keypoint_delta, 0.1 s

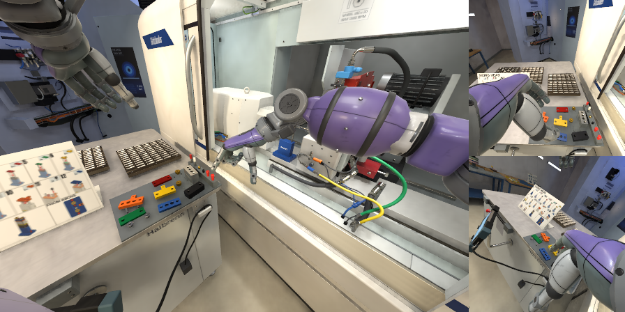R -4 263 344, -16 98 -12, -94 -11 33, 72, tips 15 -12 123, 15 106 124, 6 44 74, -10 40 67. L -238 69 344, 25 87 43, 87 0 -50, 52, tips 15 -13 124, 21 -80 126, 4 -80 125, -12 -81 122. Base. Head 15 31. Camera 1457, 0 51 86, 100 0 0

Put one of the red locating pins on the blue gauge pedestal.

R500501503496499500504500497t500500500i500499500m500500501r500500500 L500501504504500496496500501t500500500i500501500m500500500r500501500 B546497534
